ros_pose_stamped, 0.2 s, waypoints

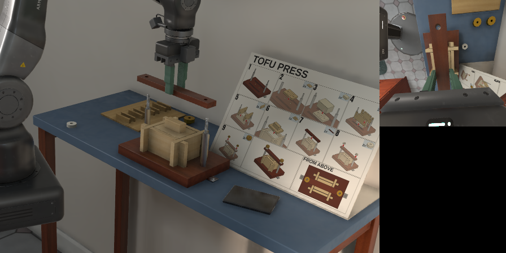R 484 -9 201, 0 0 -100, 94 35 0, 31. Camera -157 -1283 698, 44 81 -39, 89 -45 7
pose: {position: {x: 0.4845, y: -0.0087, z: 0.2011}, orientation: {x: -0.568, y: -0.823, z: -0.002, w: 0.001}}
gripper: {position: 0.0312}

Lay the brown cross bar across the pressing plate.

pose: {position: {x: 0.4883, y: -0.0161, z: 0.1884}, orientation: {x: -0.569, y: -0.823, z: 0.000, w: -0.001}}
gripper: {position: 0.0000}
